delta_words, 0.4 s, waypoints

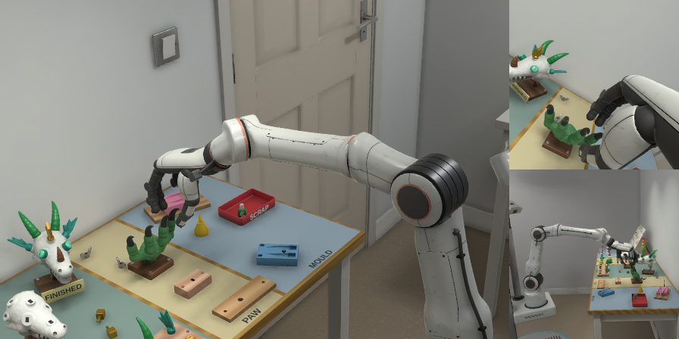R -223 856 1433, -24 97 9, -74 -24 63, 45, tips 21 34 176, 33 101 178, 9 100 178, -14 59 88, -31 55 81. Camera 1810, -2 47 88, 100 4 0

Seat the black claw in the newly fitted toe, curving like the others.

R right 35 up 31 near 17 tipaway 5 open 1t500499500i500499500m500501500r500500504l501500504
